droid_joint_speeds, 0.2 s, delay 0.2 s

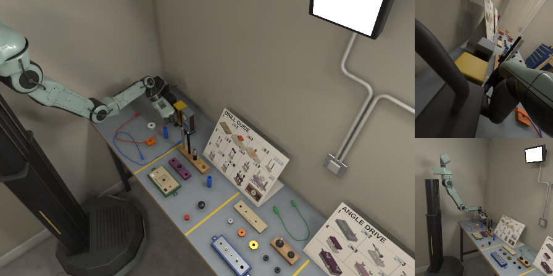R joints -40 25 61 -41 -89 114, 602 248 57, 20 3 -98, 37 -93 4, 1, tips 21 41 128, 24 67 131, 8 54 75, -14 52 67. Torso joints 825. Base. Camera 510 -985 1379, 15 62 -77, 97 -23 0

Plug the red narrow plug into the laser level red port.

[0.00, 0.02, -0.04, 0.00, 0.01, 0.01, 1.00, 0.000, 0.000, 0.000, 0.000, 0.000, 0.000, 0.000, 0.000, 0.000, 0.000, 0.000, 0.000, 0.000, 0.000, 0.000, 0.00]
